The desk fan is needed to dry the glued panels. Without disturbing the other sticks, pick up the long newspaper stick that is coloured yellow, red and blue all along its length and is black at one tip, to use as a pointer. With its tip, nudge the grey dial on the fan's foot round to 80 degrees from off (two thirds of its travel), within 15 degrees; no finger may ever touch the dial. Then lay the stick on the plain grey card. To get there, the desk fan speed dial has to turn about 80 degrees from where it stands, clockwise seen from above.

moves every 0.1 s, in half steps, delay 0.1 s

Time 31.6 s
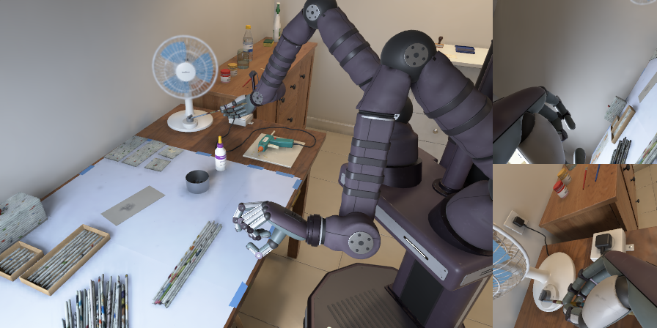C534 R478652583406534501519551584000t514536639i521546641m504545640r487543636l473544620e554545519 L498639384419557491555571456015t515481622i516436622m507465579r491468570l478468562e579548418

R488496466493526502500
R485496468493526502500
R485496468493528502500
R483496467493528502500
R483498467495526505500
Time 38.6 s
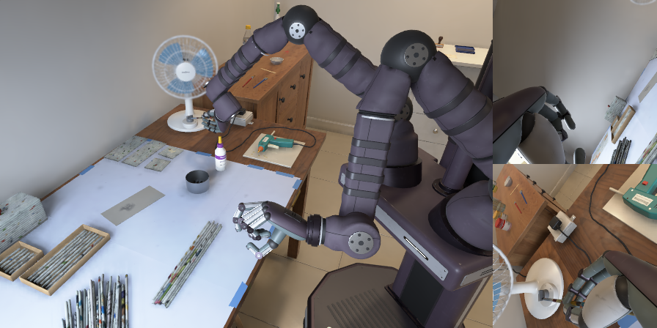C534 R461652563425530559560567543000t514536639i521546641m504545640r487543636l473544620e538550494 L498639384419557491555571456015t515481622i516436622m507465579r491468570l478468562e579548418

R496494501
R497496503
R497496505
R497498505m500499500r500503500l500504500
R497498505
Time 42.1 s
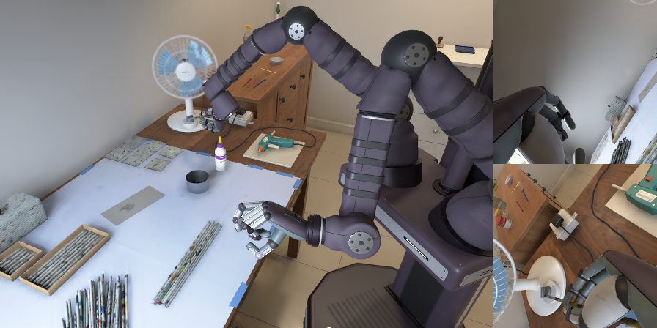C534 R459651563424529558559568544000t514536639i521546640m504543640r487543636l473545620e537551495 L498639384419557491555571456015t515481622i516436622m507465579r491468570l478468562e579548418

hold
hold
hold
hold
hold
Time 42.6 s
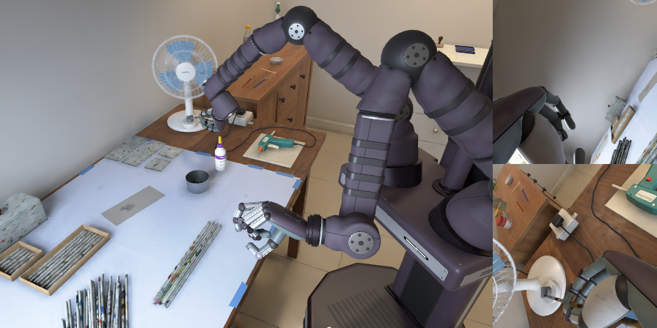C534 R459651563424529558559568544000t514536639i521546640m504543640r487543636l473545620e537551495 L498639384419557491555571456015t515481622i516436622m507465579r491468570l478468562e579548418

hold
hold
hold
hold
hold
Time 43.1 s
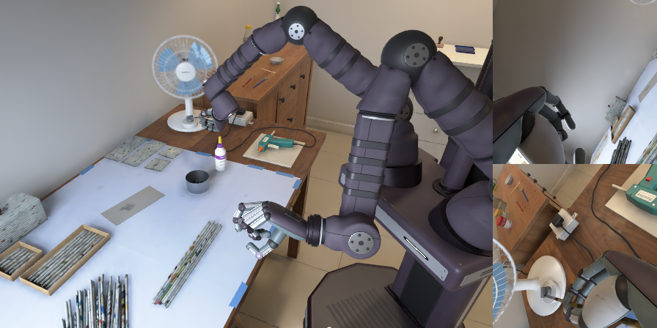C534 R459651563424529558559568544000t514536639i521546640m504543640r487543636l473545620e537551495 L498639384419557491555571456015t515481622i516436622m507465579r491468570l478468562e579548418

hold
hold
hold
hold
hold
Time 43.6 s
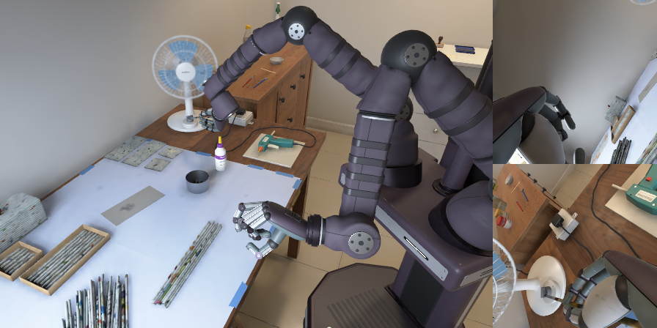C534 R459651563424529558559568544000t514536639i521546640m504543640r487543636l473545620e537551495 L498639384419557491555571456015t515481622i516436622m507465579r491468570l478468562e579548418

hold
hold
hold
hold
hold
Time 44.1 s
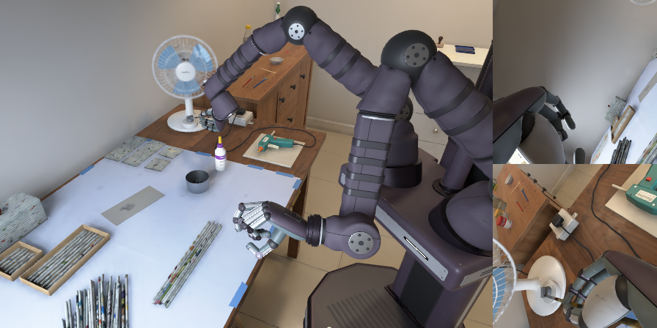C534 R459651563424529558559568544000t514536639i521546640m504543640r487543636l473545620e537551495 L498639384419557491555571456015t515481622i516436622m507465579r491468570l478468562e579548418

R506496500
R509494496
R514496493505496497500
R516500494512488495500
R521508497518480492500
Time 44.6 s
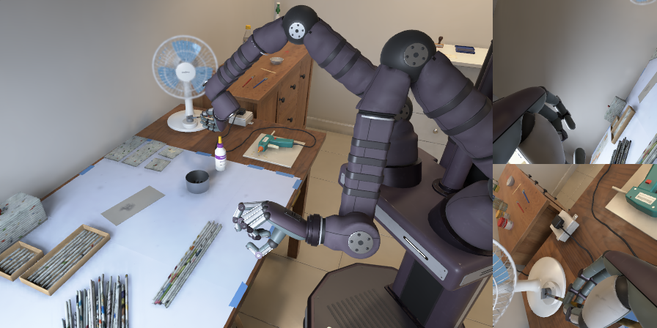C534 R461651563423529557559566547000t514536639i521546641m504544641r487543636l473545620e538550494 L498639384419557491555571456015t515481622i516436622m507465579r491468570l478468562e579548418

R524514502523474489500
R527516509528470486500
R528516513528468486500
R529514515530468487500
R531514518530468487500
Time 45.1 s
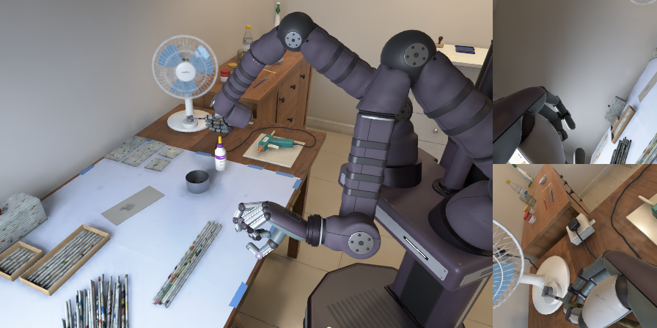C534 R465654564415526545552549570000t514536639i521546641m504544641r487543636l473545620e533554486 L498639384419557491555571456015t515481622i516436622m507465579r491468570l478468562e579548418

R528512519528470486500
R522510518523474489500
R516504512516482494500
R509500504
hold
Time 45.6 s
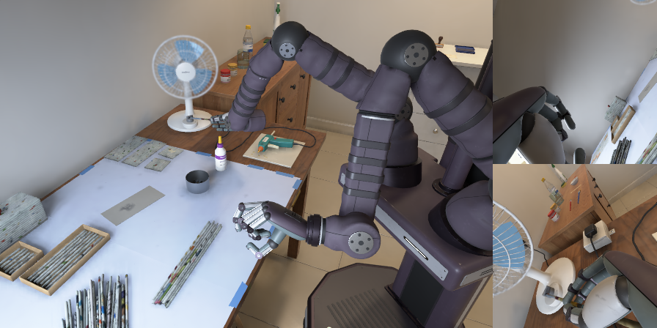C534 R469657567410526534541533585000t514536639i521546641m504544641r487543636l473545620e530559485 L498639384419557491555571456015t515481622i516436622m507465579r491468570l478468562e579548418

hold
hold
hold
hold
hold
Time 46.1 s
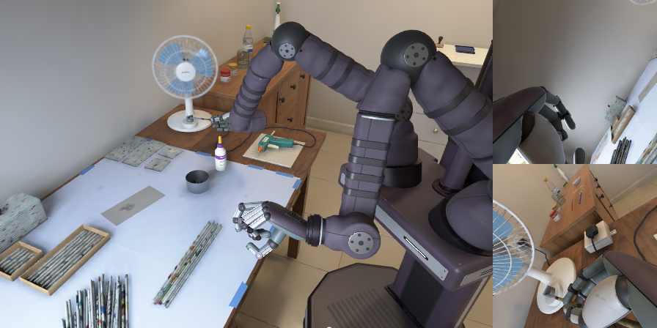C534 R469657567410526534541533585000t514536639i521546641m504544641r487543636l473545620e530559485 L498639384419557491555571456015t515481622i516436622m507465579r491468570l478468562e579548418

hold
hold
hold
hold
hold
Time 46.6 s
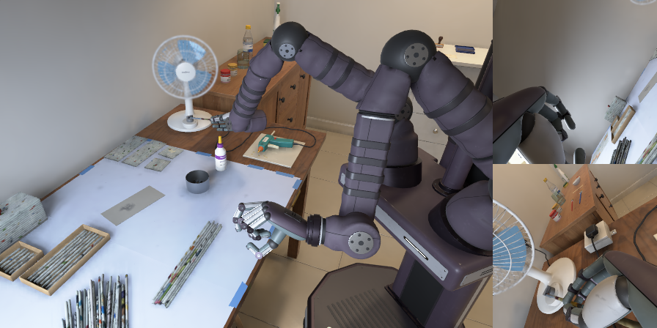C534 R469657567410526534541533585000t514536639i521546641m504544641r487543636l473545620e530559485 L498639384419557491555571456015t515481622i516436622m507465579r491468570l478468562e579548418

hold
hold
hold
hold
hold
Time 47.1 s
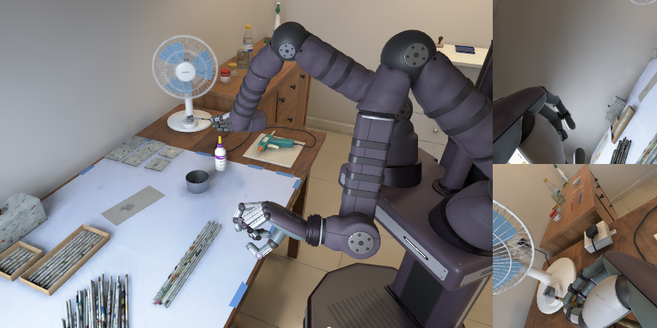C534 R469657567410526534541533585000t514536639i521546641m504544641r487543636l473545620e530559485 L498639384419557491555571456015t515481622i516436622m507465579r491468570l478468562e579548418

hold
hold
hold
hold
hold
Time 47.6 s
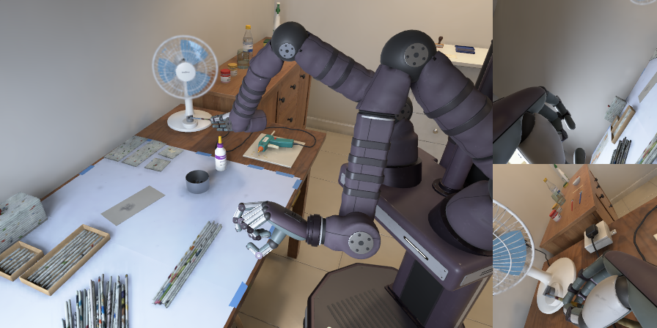C534 R469657567410526534541533585000t514536639i521546641m504544641r487543636l473545620e530559485 L498639384419557491555571456015t515481622i516436622m507465579r491468570l478468562e579548418

R499500498
R497500495
R495500497
R496500499
R498498501
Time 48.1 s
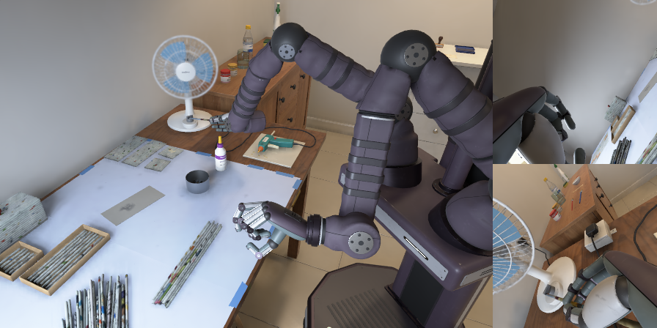C534 R468657567410526534541533585000t514536639i521546641m504544641r487543636l473545620e530559485 L498639384419557491555571456015t515481622i516436622m507465579r491468570l478468562e579548418

R499498504
R497496505
R497496505
R497498505
R497498505
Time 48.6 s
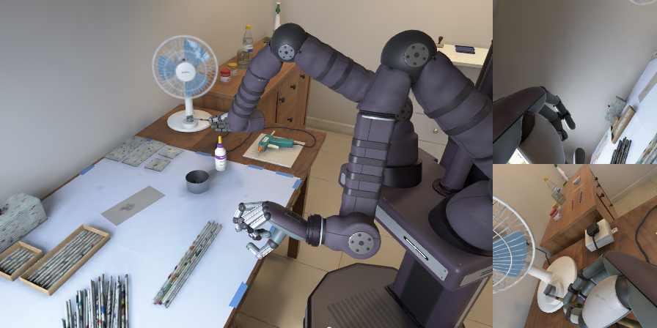C534 R467657567410526533541533585000t514536639i521546641m504544640r487543636l473545620e530560485 L498639384419557491555571456015t515481622i516436622m507465579r491468570l478468562e579548418

R497498505
R499496506
R499496504500500500500
hold
hold
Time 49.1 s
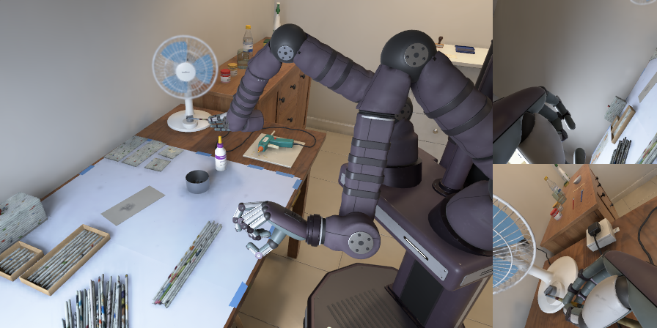C534 R466657568410527533541533585000t514536639i521546641m504544640r487543636l473545620e529560486 L498639384419557491555571456015t515481622i516436622m507465579r491468570l478468562e579548418

R502498500
hold
R502498500
hold
hold
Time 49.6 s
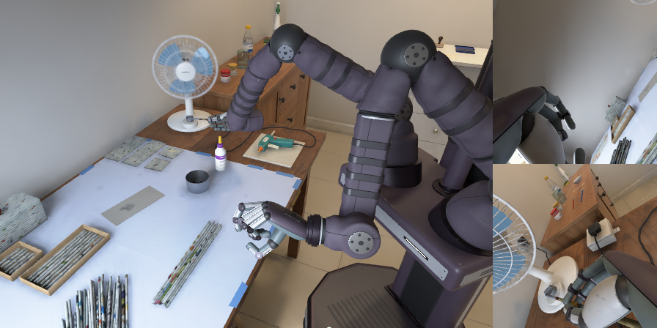C534 R466657568409527533541533585000t514536639i521546641m504544640r487543636l473545620e529560486 L498639384419557491555571456015t515481622i516436622m507465579r491468570l478468562e579548418

hold
hold
hold
hold
hold
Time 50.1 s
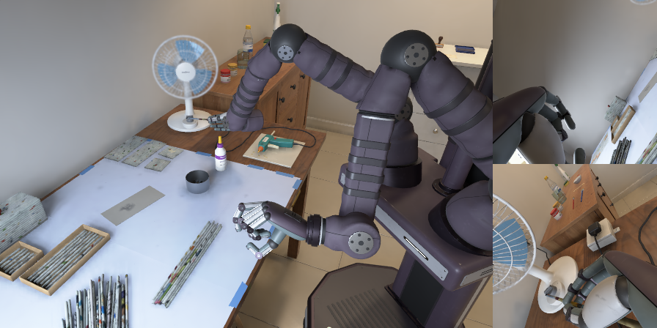C534 R466657568409527533541533585000t514536639i521546641m504544640r487543636l473545620e529560486 L498639384419557491555571456015t515481622i516436622m507465579r491468570l478468562e579548418

hold
hold
hold
hold
hold
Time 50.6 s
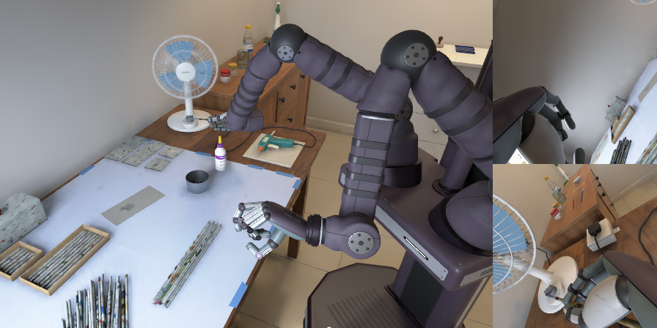C534 R466657568409527533541533585000t514536639i521546641m504544640r487543636l473545620e529560486 L498639384419557491555571456015t515481622i516436622m507465579r491468570l478468562e579548418

hold
hold
hold
hold
hold
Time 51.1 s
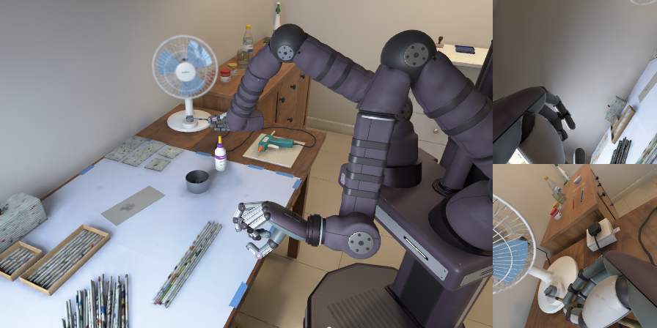C534 R466657568409527533541533585000t514536639i521546641m504544640r487543636l473545620e529560486 L498639384419557491555571456015t515481622i516436622m507465579r491468570l478468562e579548418

hold
hold
hold
hold
hold
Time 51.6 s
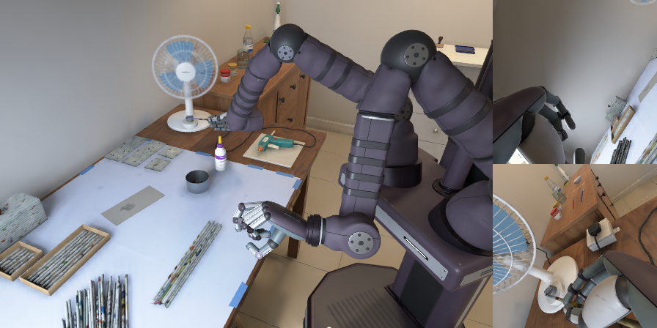C534 R466657568409527533541533585000t514536639i521546641m504544640r487543636l473545620e529560486 L498639384419557491555571456015t515481622i516436622m507465579r491468570l478468562e579548418

hold
hold
hold
hold
hold
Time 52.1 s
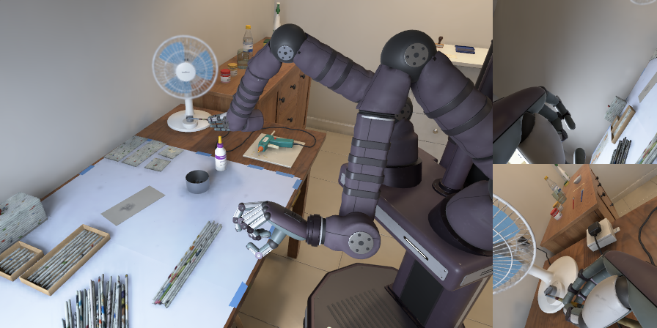C534 R466657568409527533541533585000t514536639i521546641m504544640r487543636l473545620e529560486 L498639384419557491555571456015t515481622i516436622m507465579r491468570l478468562e579548418

hold
hold
hold
hold
hold
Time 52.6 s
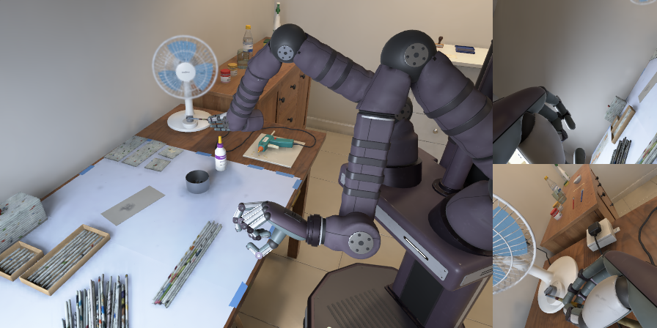C534 R466657568409527533541533585000t514536639i521546641m504544640r487543636l473545620e529560486 L498639384419557491555571456015t515481622i516436622m507465579r491468570l478468562e579548418

hold
hold
hold
hold
hold
